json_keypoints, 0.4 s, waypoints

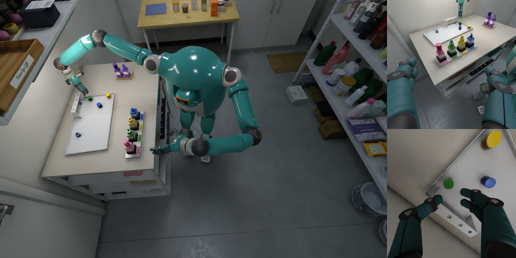R 213 -771 958, 1 0 -100, 27 96 0, 34, tips 0 -26 145, 12 25 147, -12 25 146. L 458 -6 1097, -16 -87 -47, -97 22 -8, 126, tips 0 75 145, 12 -74 147, -12 -74 147. Base. Camera 793 305 1874, -48 -21 -85, -32 95 -5
{"right": {"points": [211.4, -770.5, 1078.1, 205.4, -796.5, 958.0, 219.7, -744.7, 958.1], "thumb": [0.0, -26.2, 145.5], "index": [11.5, 24.6, 146.7], "middle": [-11.5, 24.9, 146.3]}, "left": {"points": [477.6, 97.8, 1153.7, 387.5, 9.7, 1091.6, 529.5, -22.6, 1103.3], "thumb": [0.0, 75.1, 145.2], "index": [11.5, -74.0, 146.6], "middle": [-11.5, -74.0, 146.6]}, "base": [0.0, 0.0, 0.000]}

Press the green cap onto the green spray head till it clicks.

{"right": {"points": [202.4, -786.9, 1076.3, 194.7, -813.0, 956.4, 211.2, -762.3, 956.2], "thumb": [0.0, -25.5, 145.1], "middle": [-11.5, 24.2, 146.2]}, "left": {"points": [477.4, 98.0, 1153.9, 387.2, 10.0, 1091.8, 529.2, -22.4, 1103.5]}, "base": [0.0, 0.1, 0.000]}
